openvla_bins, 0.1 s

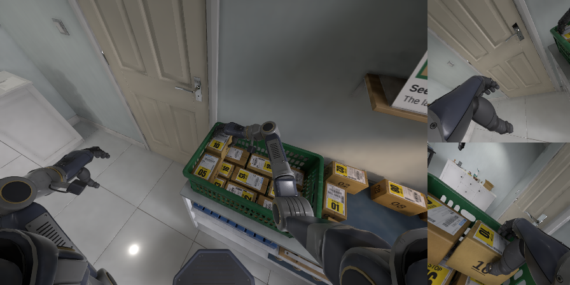R 43 -11 781, -41 42 81, -80 -59 -9, 74, tips 15 3 124, 21 91 125, 4 92 125, -13 91 122, -28 92 108. L -380 93 533, 0 43 90, 0 90 -43, 86, tips 15 3 125, 21 -98 125, 4 -97 125, -13 -98 122, -27 -97 106. Base. Head 0 50. Camera 749, 0 -64 -77

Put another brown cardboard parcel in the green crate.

128 128 128 128 128 128 207 128 128 128 128 128 128 128 128 128 128 128 128 128 128 128 128 128 128 128 128 128 227 128 128 128 128 128 128 128 128 128 128 128 128 128 128 128 128 128 128 128 128
